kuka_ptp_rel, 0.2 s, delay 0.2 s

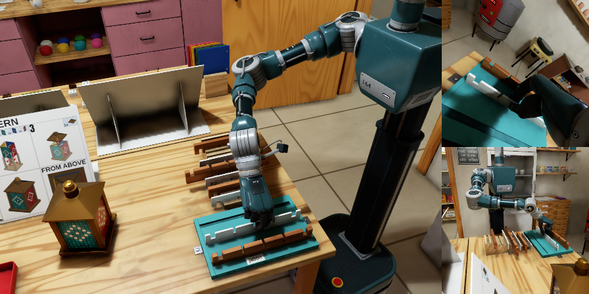R joints 69 20 -83 83 84 -50 -24, 548 117 56, 3 3 -100, 18 98 4, 0, tips 14 39 125, 24 54 125, 6 54 126, -10 42 56, -22 42 51. Torso joints 744. Base. Camera 905 638 849, -33 -69 -64, -89 45 -3

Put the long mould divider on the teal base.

PTP_REL {A1 0.05, A2 0.03, A3 0.03, A4 0.07, A5 0.00, A6 -0.05, A7 0.05}
GRIP(4.4)
SET_thumb({thumb_x 0.3, thumb_y -2.0, thumb_z -0.1})
SET_index({index_x 0.1, index_y 1.8, index_z 0.2})
SET_middle({middle_x 0.2, middle_y 1.7, middle_z 0.2})
